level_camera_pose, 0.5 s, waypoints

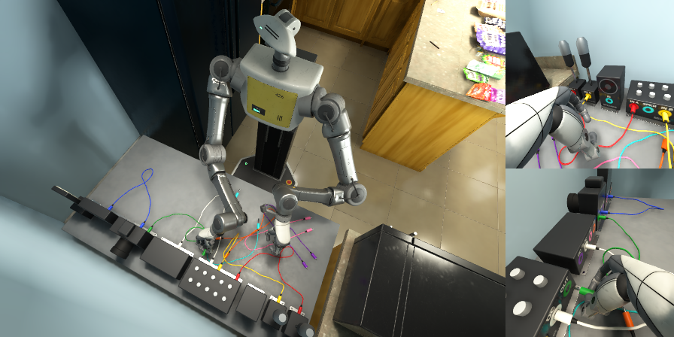R -167 1183 194, 5 81 -58, -85 34 41, 0, tips 19 45 121, 18 67 123, 7 48 68, -11 47 60. L 113 1065 210, -36 93 -12, -33 0 94, 10, tips 17 -32 122, 18 -70 123, 7 -47 80, -11 -43 71. Base. Camera 1229, 3 88 47, 100 -4 0
R458796299505581442415534541000t500500500i500500500m500500500r500500500 L528766302464593488467500594010t500500500i500500500m500500500r500500500 B500500500

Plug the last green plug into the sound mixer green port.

R458795296506581442415534539000t505534477i510460470r500499500 L528766302465593488467500594010t500499500r500500499
